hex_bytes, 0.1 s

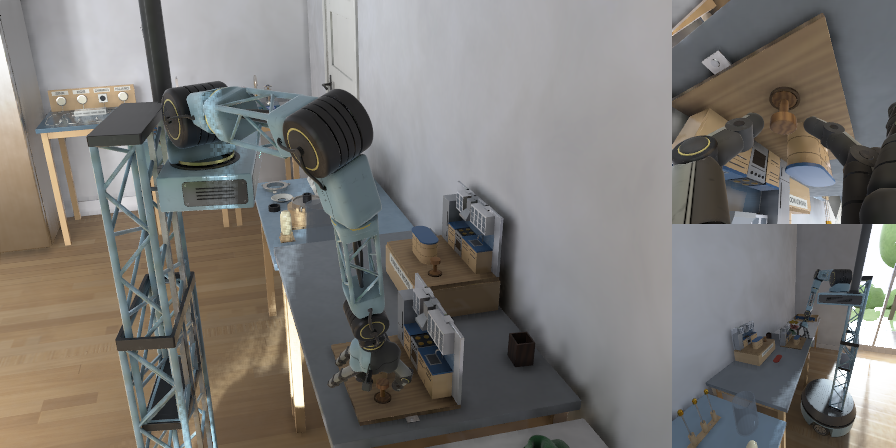R 77 980 1297, 14 91 39, -95 1 32, 47, tips 0 -36 176, 30 117 163, 0 34 178, -30 115 164. Base. Camera 1046, -1 40 92, 100 3 0

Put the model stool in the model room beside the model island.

7ED8057D1800800800ACB8007DE80280080F7EF80081A801800800800800800800
